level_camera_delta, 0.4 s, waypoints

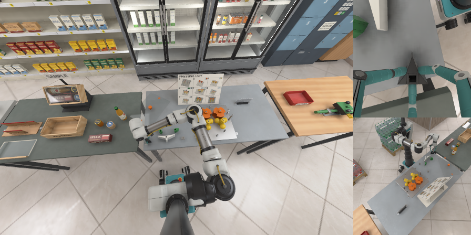R -254 963 316, 1 100 0, -67 0 -74, 22, tips 0 -16 199, 15 9 200, -16 10 200. Base. Camera 1011, 0 87 48, 100 0 0

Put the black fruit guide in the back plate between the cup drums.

R517452510500507500485t500512496i486492494m516489494 B500500500
